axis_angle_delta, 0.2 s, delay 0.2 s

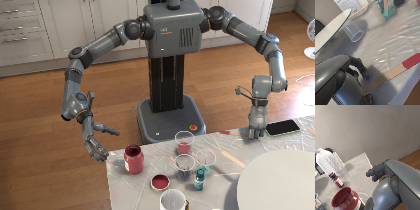R 701 -407 114, 44 77 -45, 87 -50 0, 96, tips 17 -10 123, 29 103 125, 6 103 125, -18 103 121. L 691 179 5, -3 1 -100, -95 32 3, 17, tips 17 -23 107, 26 -70 109, 6 -44 75, -13 -40 67. Camera 1517 -386 1018, -73 14 -67, 21 98 -2

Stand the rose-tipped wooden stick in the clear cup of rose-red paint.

right position: 0.0 0.0 0.0; gripper: 9.6; thumb: 0.0 -0.1 0.0; index: 0.0 0.0 0.0; middle: 0.0 0.0 0.0; ring: 0.0 0.0 0.0
left position: 0.2 -0.1 -0.7; rotation: -0.84 -0.43 0.32 0.1; gripper: 1.8; thumb: 0.0 0.0 0.0; index: 0.0 0.1 0.0; middle: 0.0 0.0 0.0; ring: 0.0 0.0 0.0
